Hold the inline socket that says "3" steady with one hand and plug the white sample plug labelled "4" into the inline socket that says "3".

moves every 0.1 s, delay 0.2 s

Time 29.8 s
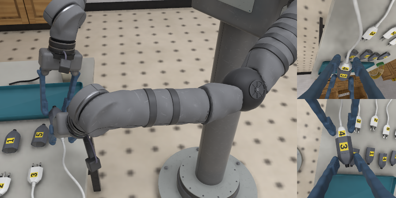C540 R435644401479594472414469459038e450588502 L442648382453576544414470459031e551609382

hold
L500500499
L499500501500500500528
hold
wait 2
R500500500500500500471
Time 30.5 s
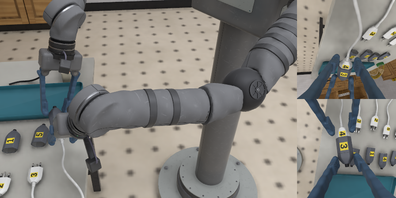C540 R434644401479594473414469459029e450588502 L442648382453576544414470459047e551609382

hold
hold
hold
hold
hold
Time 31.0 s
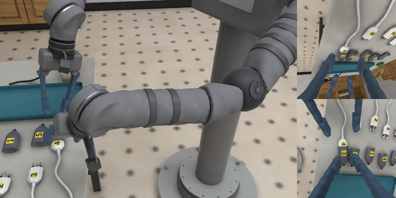C540 R434644401479594473414469459023e450588502 L442648382452576544414470459060e551609382

R500500499499501498540 L502497498
R499501497498501495540 L506492495
R499504494497503491540 L516483490
R498507491496504486540 L527474486
R499513487495505483540 L539469483
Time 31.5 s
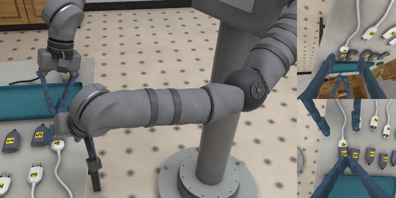C540 R434644401482594472413471460000e450588502 L443647381452576544414470459060e551609381

R499518485493506481532 L547466482
R500524483493506480500 L553467482
R501528482493506480500 L555467483
R502532482494505484500 L553470484
R503534483496504489500 L547474486
